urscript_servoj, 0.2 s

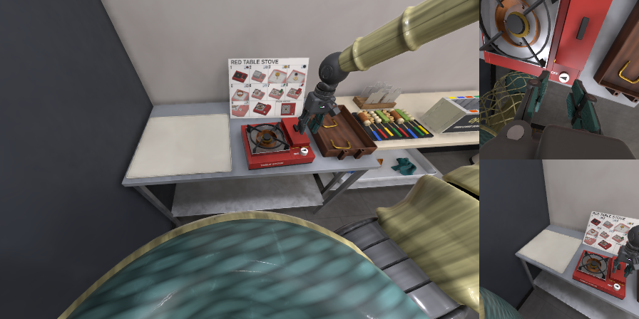R joints 170 37 -12 127 -50 -45 29, 525 -447 205, 1 1 -100, -18 -98 -1, 45. Torso joints 614. Head -17 53. Camera 121 -23 654, 58 -18 -80, -30 -95 0
servoj([2.9631, 0.6483, -0.2008, 2.2159, -0.8663, -0.7780, 0.5147])
rq_move(154)
set_torso([0.614])
set_head([-0.3029, 0.9196])

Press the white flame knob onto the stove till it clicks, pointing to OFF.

halt
